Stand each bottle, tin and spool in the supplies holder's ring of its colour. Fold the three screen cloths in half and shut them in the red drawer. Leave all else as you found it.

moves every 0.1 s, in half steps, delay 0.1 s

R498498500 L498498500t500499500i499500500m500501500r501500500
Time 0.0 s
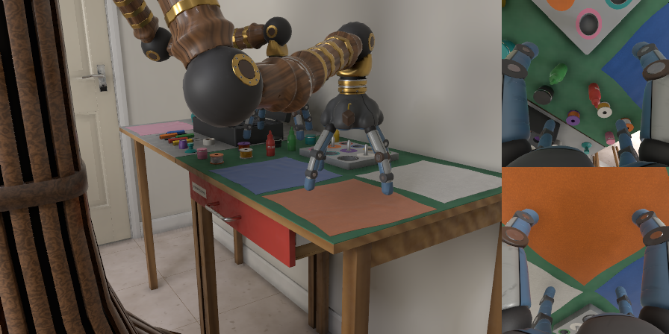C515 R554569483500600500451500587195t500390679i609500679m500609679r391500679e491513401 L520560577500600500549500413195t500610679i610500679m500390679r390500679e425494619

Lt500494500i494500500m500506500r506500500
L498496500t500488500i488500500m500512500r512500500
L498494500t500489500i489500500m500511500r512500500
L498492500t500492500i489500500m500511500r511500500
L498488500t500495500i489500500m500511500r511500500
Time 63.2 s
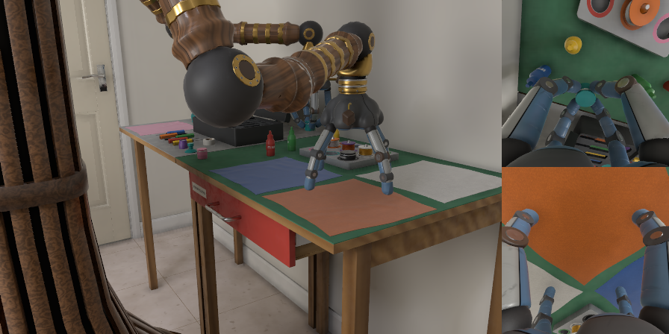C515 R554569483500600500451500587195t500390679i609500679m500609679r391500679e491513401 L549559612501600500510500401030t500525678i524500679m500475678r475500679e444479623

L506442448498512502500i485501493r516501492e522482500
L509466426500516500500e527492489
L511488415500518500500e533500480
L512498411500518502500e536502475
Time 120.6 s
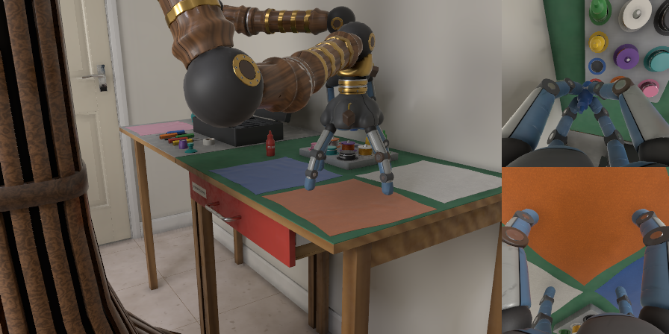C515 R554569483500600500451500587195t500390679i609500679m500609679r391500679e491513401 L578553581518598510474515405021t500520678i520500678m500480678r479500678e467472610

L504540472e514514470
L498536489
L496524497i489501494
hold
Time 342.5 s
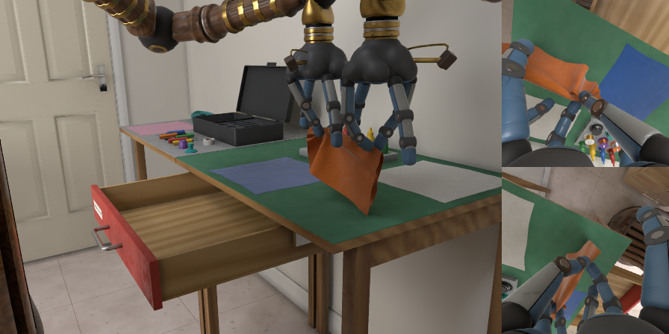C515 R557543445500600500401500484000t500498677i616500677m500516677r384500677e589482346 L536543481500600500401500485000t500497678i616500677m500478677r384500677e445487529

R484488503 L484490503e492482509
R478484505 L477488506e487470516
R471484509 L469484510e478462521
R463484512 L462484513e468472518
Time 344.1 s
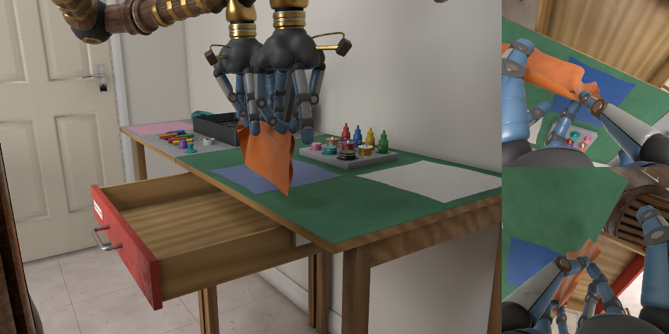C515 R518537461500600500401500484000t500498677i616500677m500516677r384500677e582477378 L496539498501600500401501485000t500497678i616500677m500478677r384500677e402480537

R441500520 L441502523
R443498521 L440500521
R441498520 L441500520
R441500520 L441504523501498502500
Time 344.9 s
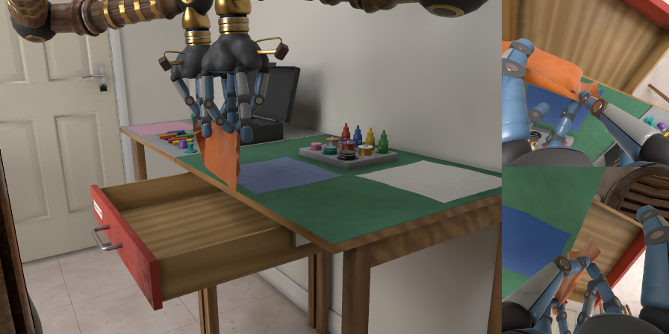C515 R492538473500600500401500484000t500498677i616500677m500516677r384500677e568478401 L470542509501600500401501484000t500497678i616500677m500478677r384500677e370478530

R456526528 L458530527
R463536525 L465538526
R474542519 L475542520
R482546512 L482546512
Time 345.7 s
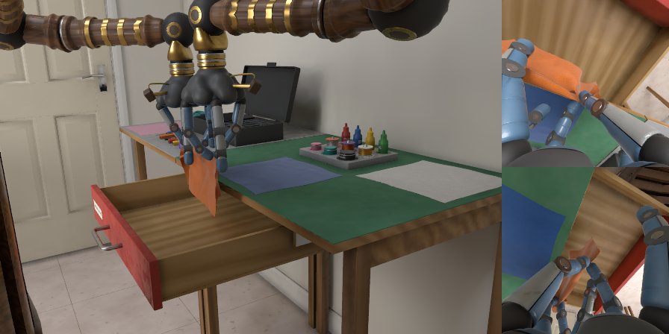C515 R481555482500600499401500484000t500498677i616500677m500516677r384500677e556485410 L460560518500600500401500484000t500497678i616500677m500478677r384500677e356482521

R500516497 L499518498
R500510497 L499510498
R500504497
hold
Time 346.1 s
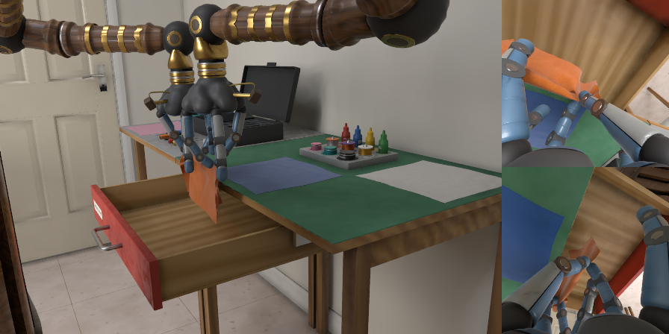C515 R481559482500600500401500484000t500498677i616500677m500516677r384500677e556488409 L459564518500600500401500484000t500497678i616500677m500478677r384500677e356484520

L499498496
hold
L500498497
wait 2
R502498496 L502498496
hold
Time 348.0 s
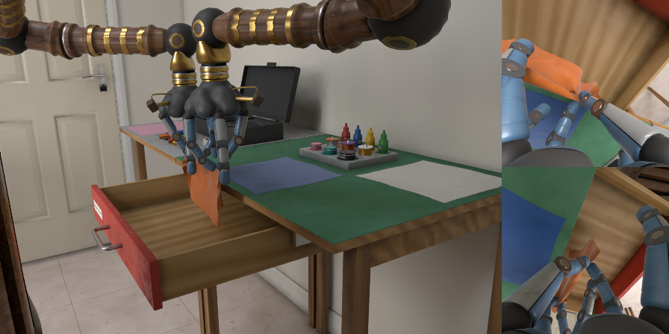C515 R482560482500600500401500484000t500498677i616500677m500516677r384500677e556489409 L461565519500600500401500484000t500497678i616500677m500478677r384500677e357485521

R508522501e499506498 L506518501
R504526499 L503520500
R499526498 L499522498
R493528495 L495526494
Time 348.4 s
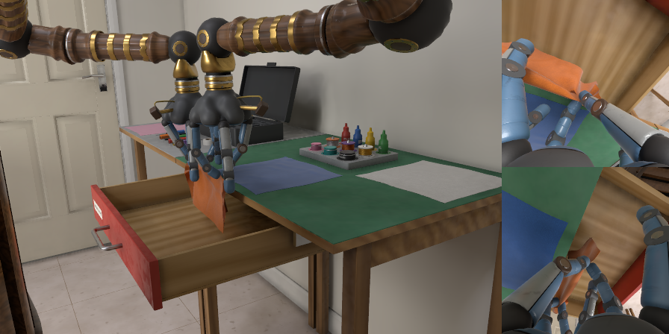C515 R484565483500600500401500484000t500498677i616500677m500516677r384500677e556490408 L462569519500600500401500484000t500497678i616500677m500478677r384500677e358487520

R490526490 L488526489
R484526487 L483522488
R477524485 L480518485
R475520482 L480516485
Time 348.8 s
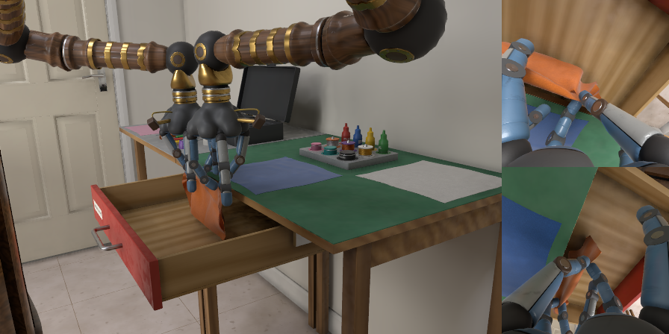C515 R482572482500600500401500484000t500498677i616500677m500516677r384500677e554493407 L460576518500600500401500484000t500497678i616500677m500478677r384500677e357490518

R476518483 L479518487
R477520485 L479518487
R477524485 L480518485
R479524484 L481518487
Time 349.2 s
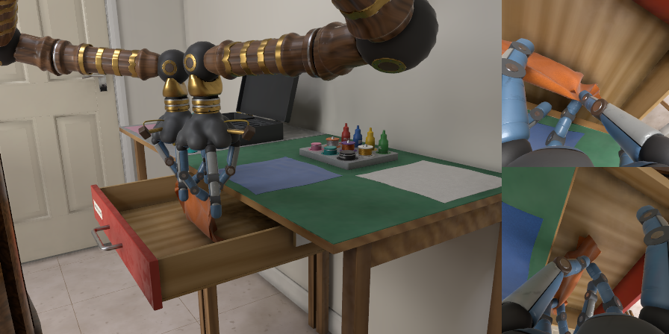C515 R477577479500600500401500484000t500498677i616500677m500516677r384500677e551497407 L455580515500600500401500484000t500497678i616500677m500478677r384500677e352491515

R479522484 L479520487
R477522485e487510503 L479520487
R477524485e487510503 L480520485
R480524485e487512503 L481520487
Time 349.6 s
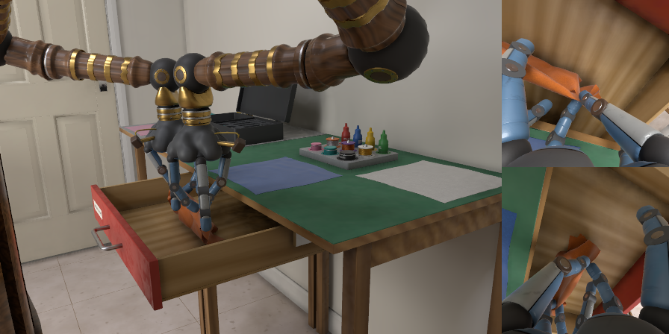C515 R472583476500600500401500484000t500498677i616500677m500516677r384500677e549500408 L450585513500600500401500484000t500497678i616500677m500478677r384500677e349492511

R480524485 L481520487
R480522485 L481520487
R480524485 L481522487e491498492
R480524485 L481522487e495482507
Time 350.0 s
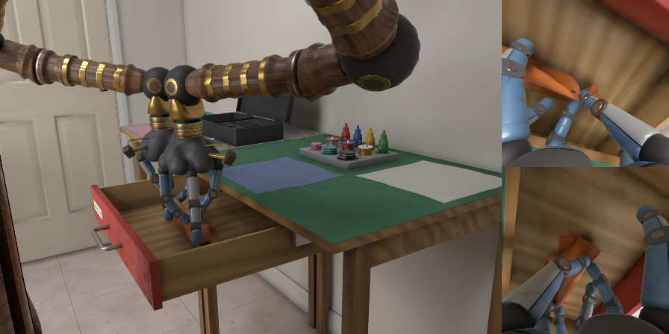C515 R467588474500600500401500484000t500498677i616500677m500516677r384500677e546503408 L446590511500600500401500484000t500497678i616500677m500478677r384500677e346493508

R479524487 L481520487e498470517
R479522487 L481520487e496480508
R480522485 L483518488
R483520486 L483516488
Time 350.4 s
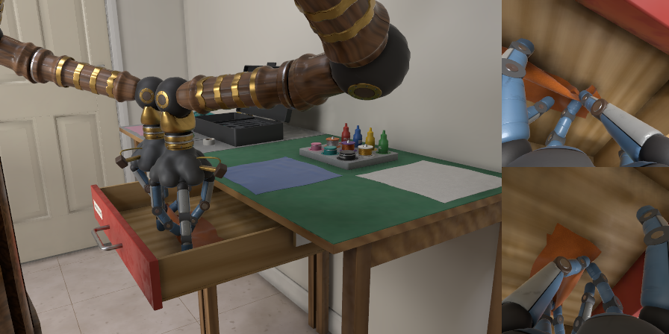C515 R463593472500600500401500484000t500498677i616500677m500516677r384500677e543506408 L443594509500600500401500484000t500497678i616500677m500478677r384500677e345489509

R484516487 L484512487e494494499
R485514489 L485510489e499484508
R487512490 L488508492e500480513
R489510493 L489506493e503482513
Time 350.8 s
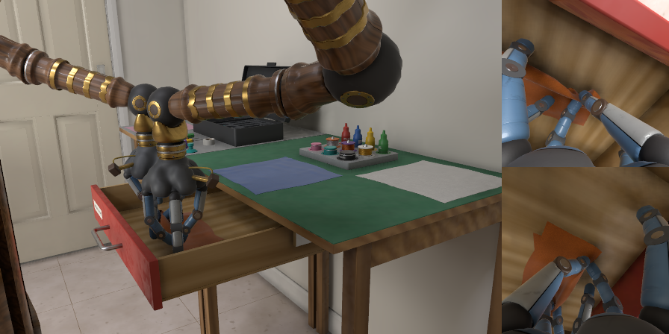C515 R459598469500600500401500484000t500498677i616500677m500516677r384500677e540509407 L439599506500600500401500484000t500497678i616500677m500478677r384500677e343488509

R492506494 L493502495e502488509
R496502495 L495500494
hold
hold
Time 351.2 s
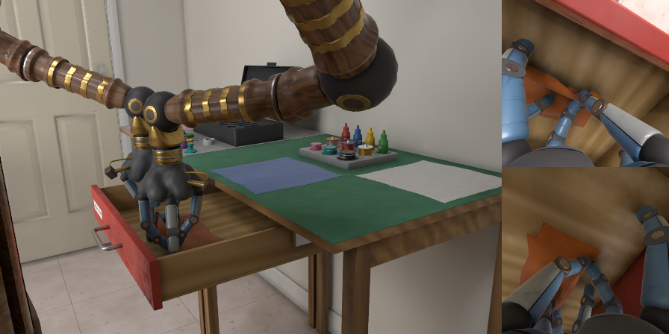C515 R457600469500600500401500484000t500498677i616500677m500516677r384500677e539510407 L437600506500600500401500484000t500497678i616500677m500478677r384500677e343485510

R500498497
hold
Rt500506497
R500498497500502500500t500497499i508500496m500497497r492500496 L499498498500502500500t500505501i508500497m500503498r492500496
R499498496500504500500t500485501i517500491m500508500r483500491 L498498501500504500500t500522504i520500489m500495501r481500489
R501498494500508500500t500475502i522500487m500516502r479500487 L497498503500508500500t500533502i527500483m500490503r480500488
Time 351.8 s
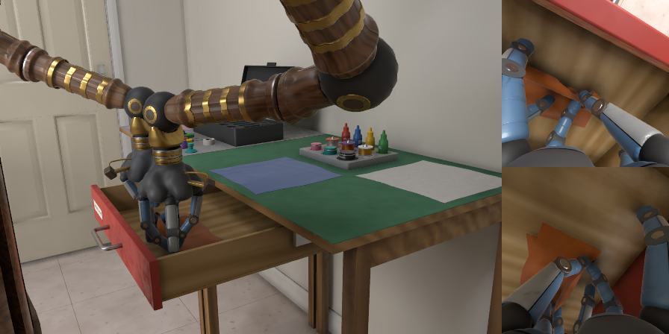C515 R457600468500600500401500484000t500497677i617500676m500516677r383500676e539510407 L437600505500600500401500484000t500498678i618500676m500478676r383500676e343485510

R504498492502508499500t500475502i519500487m500517503r482500488 L497498503500510500500i521500485m500489503r484500489
R504500492502508499500t500484501i514500489r486500489 L497498503500508500500t500517500r487500490
R504500492500510500500m500504501r491500492 L495498504500508500500t500507499r491500493
R504498492500510500500 L495498504500508500500i503500497r494500495
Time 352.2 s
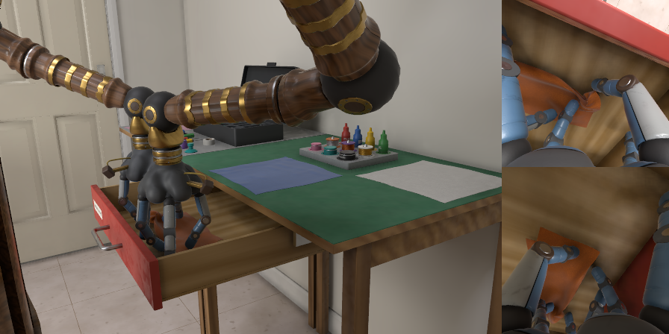C515 R458600467501600500400501490042t500470679i641500661m500532678r359500662e540511406 L436600506500600500400500491042t500530680i644500660m500468679r361500662e344483512

R504498492500508500500i502500498 L495498504500508500500r497500498
L496498498500506500500
R500498497500502500500 L496496495i504500496
R500494497 L495494497
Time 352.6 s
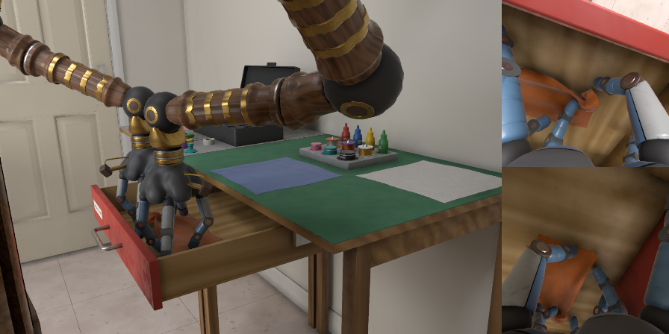C515 R458600466500600500400500496046t500468679i646500658m500533679r355500657e540512404 L435600507500600500400500496046t500533679i643500660m500467679r353500657e344481513

R500492497 L493492495
R497488497 L495488494
R497486497 L496484495
R497482497 L495480497
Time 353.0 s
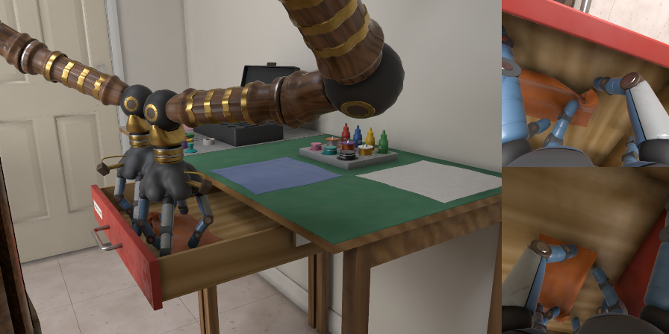C515 R458598466500600500400500497046t500468679i646500657m500533679r354500657e540512404 L434598507500600500400500496046t500533679i643500660m500467679r354500658e342479513

R496478495 L495478497
R493472495 L495472494
R492468494 L494468492
R491466492e503484513 L491466492
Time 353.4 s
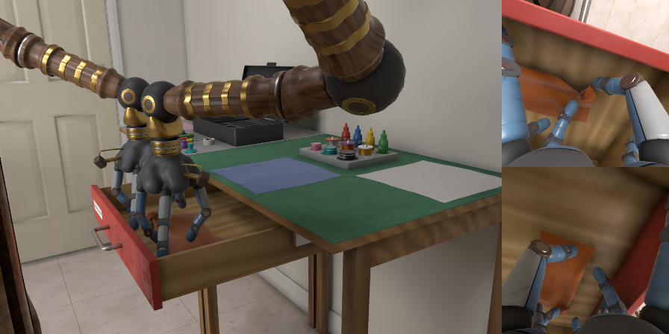C515 R457594466500600500400500496046t500468679i646500657m500533679r354500657e541510405 L433593506500600500400500496046t500533679i643500660m500467679r354500658e341476512

R491464492 L491464492
R492464494 L492464494
R492466494 L493466495
R496470495 L496472495
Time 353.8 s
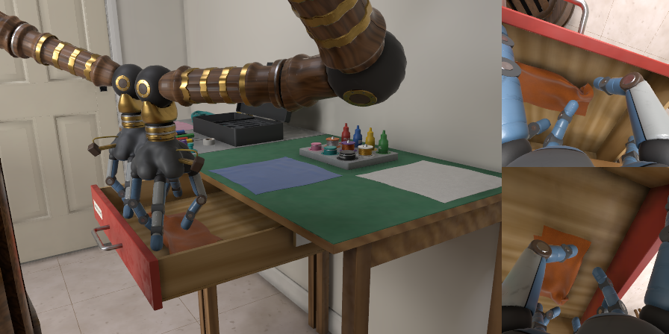C515 R455586465500600500400500497046t500468679i646500657m500533679r354500657e542508407 L431586505500600500400500496046t500533679i643500660m500467679r354500658e338471512

R500476497 L497476497
R502484499 L500484497
R500492500 L502490499
R499496498
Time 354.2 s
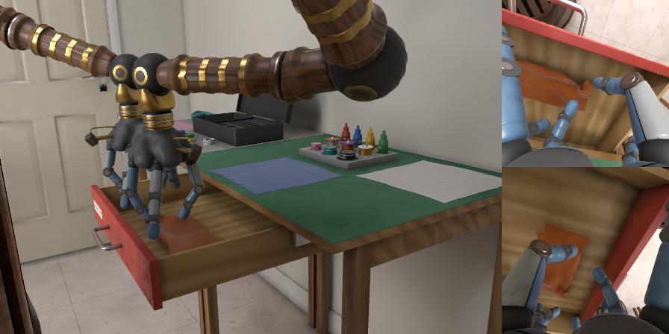C515 R455581464500600500400500496046t500468679i646500657m500533679r354500657e542506408 L431581505500600500400500496046t500533679i643500660m500467679r354500658e337467512

hold
L499498496
hold
hold
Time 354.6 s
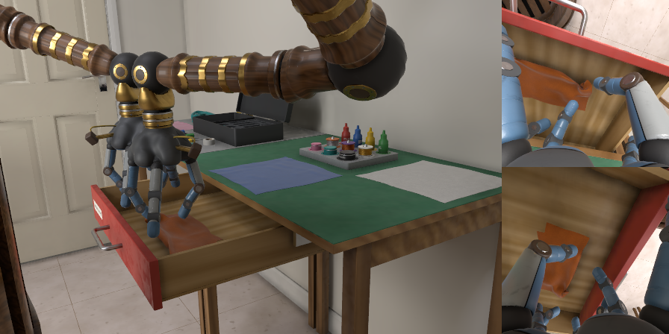C515 R455581464500600500400500496046t500468679i646500657m500533679r354500657e542506408 L431580505500600500400500496046t500533679i643500660m500467679r354500658e337467512

hold
Lt500496500i499500500m500500501r505500504
Lt500483500i476499517m500505501r524499518
Lt500459493i438497530m499501508r569498532
Lt500450484i415495526m499500510r595497527
Lt500459481i424496513m499493508r586497514
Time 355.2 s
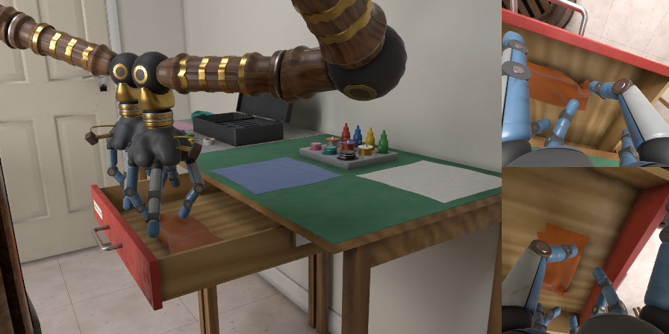C515 R455581464500600500400500496046t500468679i646500657m500533679r354500657e542506408 L431580505500600500400500496025t500514679i617499678m500469682r380499677e337467512

Lt500478487m500505501r546498500
Lt500491494m500504500r518499498
Lt500496497i485500498m500502500
Lt500498498i489500498m500502500
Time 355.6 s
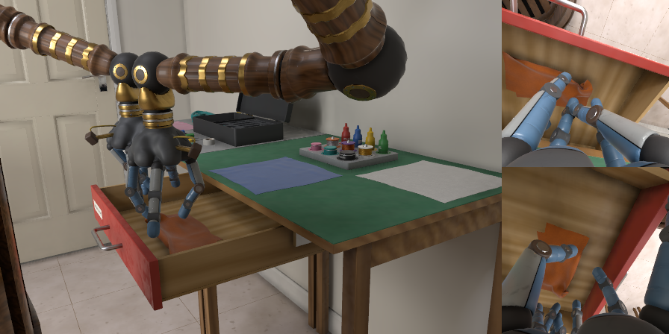C515 R455581464500600500400500496046t500468679i646500657m500533679r354500657e542506408 L431580505500600500400500496000t500474662i544495692m499466690r466496690e337467512

Rt500503500i495500505m500500501r505500505 Lt500497497r498500500
Rt500515500i478501517m500498504r523501518 Lt500498498
Rt500539493i429504533m499497506r571502533 Lt500499499
Rt500552483i404505528m499498508r597503528 Lr500500499
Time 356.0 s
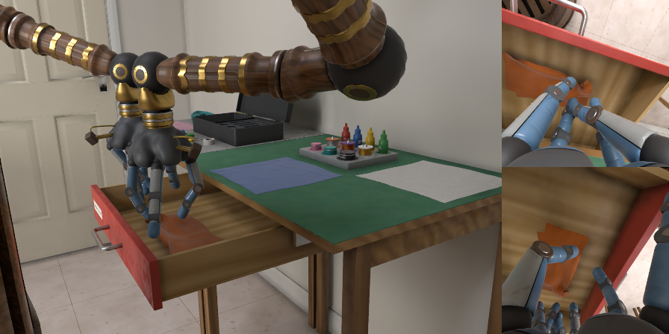C515 R455581464500600500400500496041t500473680i640500663m500533681r361500663e542506408 L431580505500600500400500496000t500474662i532495689m499464691r471496690e337467512

Rt500543481i413504514m499499506r586503513 Lt500496496r499500500
Rm500497502r551502500 Lt500495496r499500500
Rt500509493m500497500 Lt500495496r499500500
Rt500505496i490500498m500498500r509500499 Lt500498498r491500502
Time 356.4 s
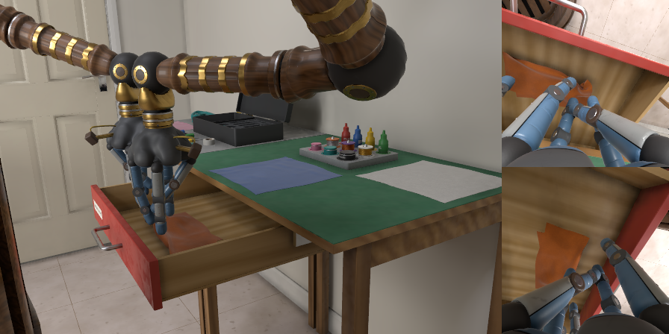C515 R455581464500600500400500496000t500525663i542505692m499533689r459504691e542506408 L431580505500600500400500496000t500474662i532495689m499465690r477496688e337467512

Rt500503497i497500499m500498500 Lm500503499
Ri498500499m500498500 Lt500498497
R502498499500504500500t500504497 L500498500502502499500t500499498
R503498500501508502500t500503497 L500498500501506502500t500500499
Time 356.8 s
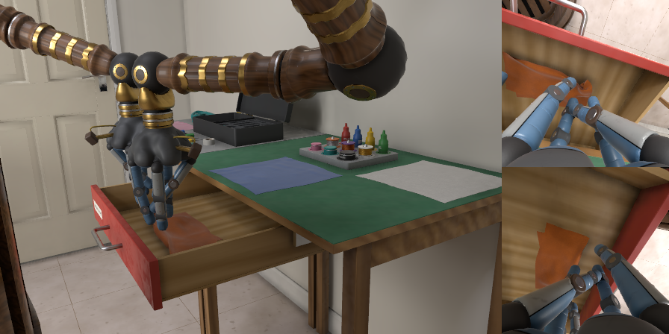C515 R455581464500600500400500496000t500526662i532505690m499535690r468504690e542506408 L431580505500600500400500496000t500473661i532495689m499465690r474496689e337467512

R504498502501512502500t500504496 L500498500501510502500t500499499
R507500505500516503500t500501499 L500498503501516502500t500498498
R508500506500522503500t500502498 L499498506501518504500t500497498
R509498508501526504500t500504497 L502500506501522504500m500503500
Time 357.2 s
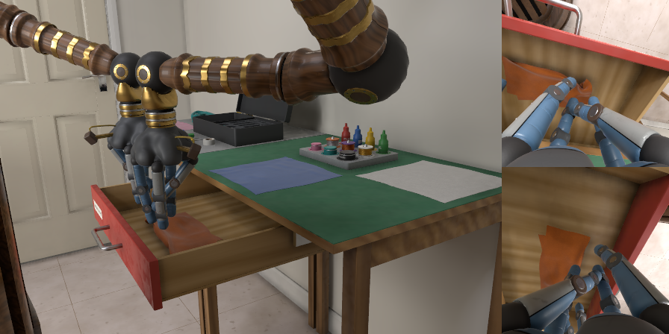C515 R456581465500600500400500504000t500526662i531505689m499535690r468504690e543507407 L431580505499600500400499502000t500474661i532495689m499465690r474496689e338465514

R510500510501530504500t500503497 L502500506501524504500t500497498
R513500510501532504500m500497499 L499498506501526504500t500499500
R512500508501534504500t500503497e500512487 L499498506501528504500t500499499m500503499
R510498510501536504500t500501499m500498499 L499500506502530506500t500497497m500504499
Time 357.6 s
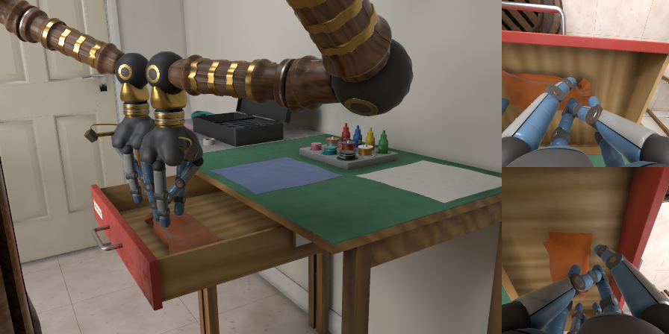C515 R458581468496600501404496528000t500526662i531505689m499535690r468504690e543511403 L431581508496600502403496522000t500474662i532495689m499464691r474496689e343461519

R512498511501538504500 L501500507502532506500m500502499
R512500511501538504500 L501498507502532506500t500499499m500503499
R512502511501536504500t500505496m500498500 L501498507502530506500
R510500510501536504500m500500501 L502500506501530504500m500502499
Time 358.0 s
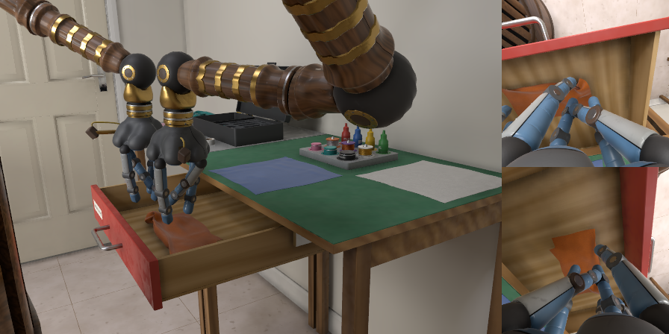C515 R461581470493600502414493551000t500526662i531505689m499534690r468504690e543515399 L431581510493600504410492542000t500473661i532495689m499464690r474496689e350456525

R510500510501538504500t500503497m500498500 L502500506501532504500
R510500510501538504500t500503497m500496499 L501500504502532506500
R510500510503538503500t500502498m500496499e494516487 L501500504502530506500t500499499m500500501
R509502508503536503500t500503497m500496499e494514487 L499500506502530506500m500499501
